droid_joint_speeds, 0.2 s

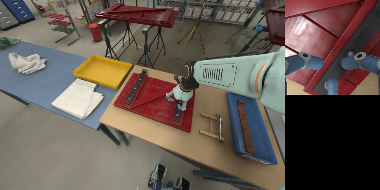R joints -28 13 107 -7 46 112, 406 213 81, 9 3 -100, 18 -98 -2, 32, tips 0 -24 133, 21 12 133, -21 12 133. Torso joints 224. Base. Camera 40 244 582, 52 27 -81, 46 -89 0

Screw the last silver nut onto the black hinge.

[-0.24, -0.29, 0.42, -0.14, -0.39, -1.48, 0.77, 0.000, 0.000, 0.000, 0.000, 0.000, 0.000, 0.000, 0.000, 0.000, 0.000, 0.000, 0.000, 0.00]
